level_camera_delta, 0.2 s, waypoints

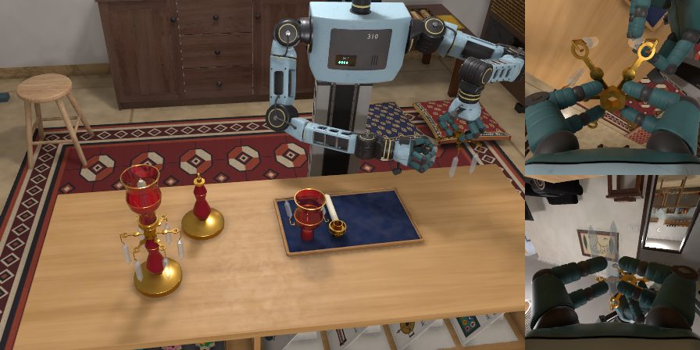R 545 941 1276, 96 -2 -27, 27 -1 96, 11, tips 19 -13 108, 19 14 108, -19 14 108, -19 -13 108. L 598 887 1299, 0 100 -1, -72 1 69, 21, tips 19 19 109, 19 -19 109, -19 -19 109, -19 19 109. Base. Camera 1118, 0 62 78, 100 -1 0

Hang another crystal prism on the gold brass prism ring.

R500506500500500500497t500500500i500498499m500497499r500503499 L500500501500499499485t500492495i500512491m500513490r500488493 B500500500
